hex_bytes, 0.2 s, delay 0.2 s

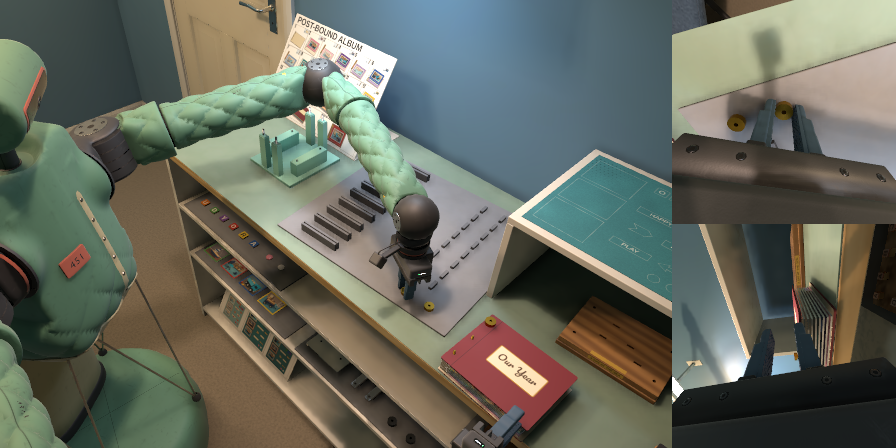R 310 878 478, 74 -1 68, 7 99 -7, 26. L 161 917 805, 0 100 0, -30 0 95, 22. Base. Camera 1758, 1 67 74, 100 -1 0

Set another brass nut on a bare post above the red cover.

800800800800800800C377FD7F3773800800800FF8800800800
